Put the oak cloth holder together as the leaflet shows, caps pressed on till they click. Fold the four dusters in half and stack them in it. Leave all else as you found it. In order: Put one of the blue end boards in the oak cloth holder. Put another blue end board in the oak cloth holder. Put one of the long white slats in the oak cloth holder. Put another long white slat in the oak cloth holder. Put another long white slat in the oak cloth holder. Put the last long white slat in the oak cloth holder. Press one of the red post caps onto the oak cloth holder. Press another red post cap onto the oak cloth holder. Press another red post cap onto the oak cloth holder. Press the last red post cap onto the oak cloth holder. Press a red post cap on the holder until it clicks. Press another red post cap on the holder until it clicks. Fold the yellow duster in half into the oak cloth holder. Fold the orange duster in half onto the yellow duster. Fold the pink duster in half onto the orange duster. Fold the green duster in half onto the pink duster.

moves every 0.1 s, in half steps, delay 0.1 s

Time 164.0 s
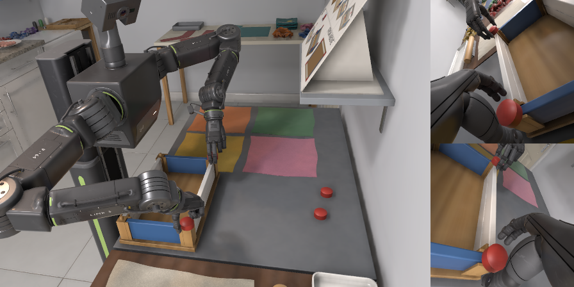C532 R473654409498600502560499580054t512506605i520573605m505572605r492534555l482533550e389604374 L488654484500600497498503600055t512494605i520427606m505427605r491466555l482467550e507586576

R524456509500506500500 L511456506500494500500
R548462513498512499500 L524456512500488500500
R575480519498518499500 L543472517502480501500
R588496522498520499500 L558490521502474501500
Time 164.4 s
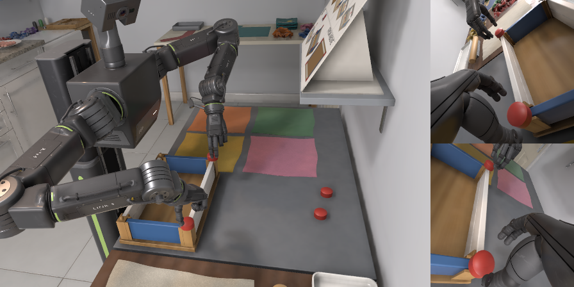C532 R476647410498600502562500578054t512506605i520573605m505572605r492534555l482533550e393603373 L490648484501600497495503600055t512494605i520427606m505427605r491466555l482467550e505580578

R594508524498522499500 L566502523503470500500
R594514524497522497500 L566506523503468500500
R594516524497524497500 L566506523503466500500e494504513
R594516524498524496500 L568506521503466500500e497502507
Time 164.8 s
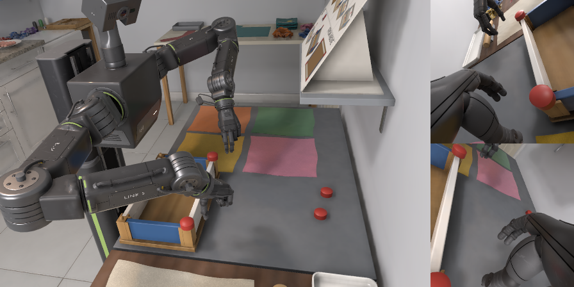C532 R493648413498600501572501569054t512506605i520573605m505572605r492534555l482533550e409596370 L502647488500600498477502597055t512494605i520427606m505427605r491466555l482467550e503580582

R592518525498520496500e601468512 L569506520503468500500
R594520527498516496500 L570508518503468500500
R594520527500512497500 L573510518500470500500
R593524528500512497500 L577510516500470500500
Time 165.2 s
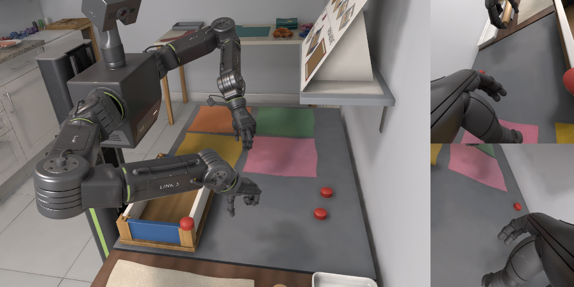C532 R510651417499600500580501560054t512506605i520573605m505572605r492534555l482533550e428590371 L514648491500600500458500591055t512494605i520427606m505427605r491466555l482467550e503581584

R591524527500512497500 L580510515498470499500
R590524529500512497500 L581510511500472497500e508506486
R591524527500512497500 L582512510500472497500
R591526527498512499500e592506551 L581512508501472498500
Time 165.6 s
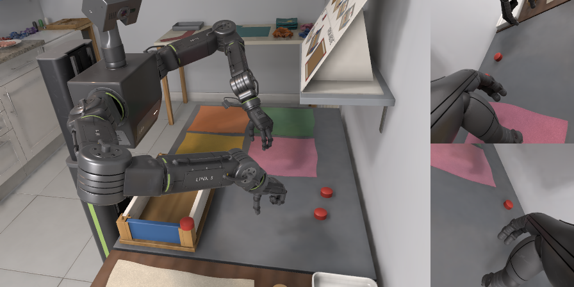C532 R527656422499600500584501554054t512506605i520573605m505572605r492534555l482533550e445589377 L529650493499600500442500581055t512494605i520427606m505427605r491466555l482467550e504583583

R591526527498512499500e589510556 L582514510501472498500
R591524527498512496500e583514559 L582512507500472497500
R591524527498512496500e578522563 L582512507500472497500
R588524527500512497500 L580512505498472499500
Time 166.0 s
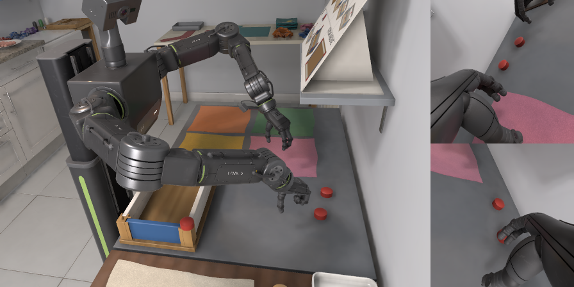C532 R544661426499600500588501548054t512506605i520573605m505572605r492534555l482533550e461591386 L544653495499600500428499570055t512494605i520427606m505427605r491466555l482467550e506584579

R581522524500512497500 L573510508498474499500
R571520521500510497500 L562510506501478498500
R552514516 L546506504501484498500
R534510512498506499500 L532502502500488497500
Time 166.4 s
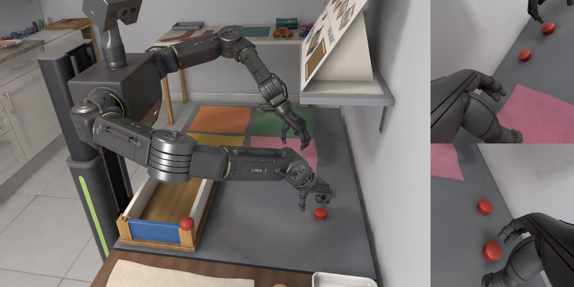C532 R558664430499600500591501542054t512506605i520573605m505572605r492534555l482533550e472596397 L557655496499600500419499559055t512494605i520427606m505427605r491466555l482467550e508587574

R518506507 L517500501
hold
R500498500
hold
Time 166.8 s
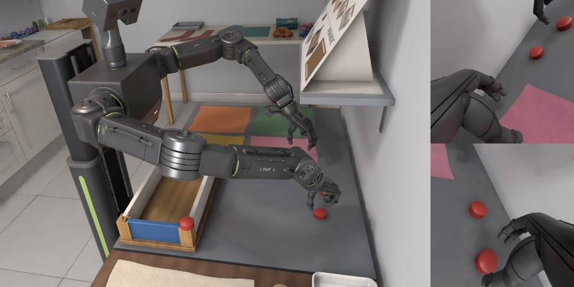C532 R564666432499600500592501539054t512506605i520573605m505572605r492534555l482533550e476598402 L563656496500600500415500553055t512494605i520427606m505427605r491466555l482467550e509588572

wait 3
L497498500
L496498499
R498498499
hold
